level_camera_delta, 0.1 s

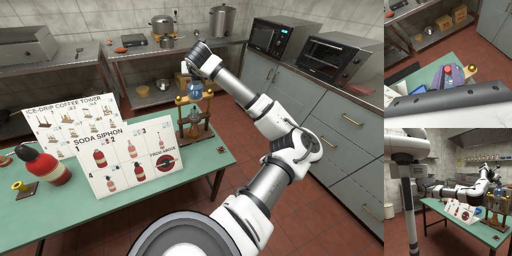R 14 299 626, -2 61 79, 100 -1 3, 17. Base. Head -7 46. Camera 1475, 0 72 70, 100 0 0

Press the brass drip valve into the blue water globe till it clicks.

R500501499499500500515 B500500500 E499500
